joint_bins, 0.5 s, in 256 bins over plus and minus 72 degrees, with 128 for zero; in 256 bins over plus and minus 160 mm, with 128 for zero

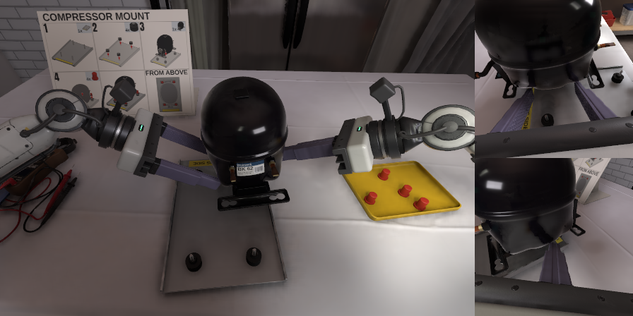R joints 88 59 -95 109 -62 30 -27, 515 -71 841, 31 80 -52, 88 -44 -15, 0. L joints 53 53 -50 107 -74 59 -40, 480 76 833, 14 -82 -55, -98 -19 3, 86. Torso joints 195. Base. Head 3 44. Camera 157 5 1168, 72 4 -69, 6 -100 0

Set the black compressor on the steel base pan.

147 129 104 153 91 109 173 0 112 152 137 151 139 120 124 171 127 128 128 128 128 128
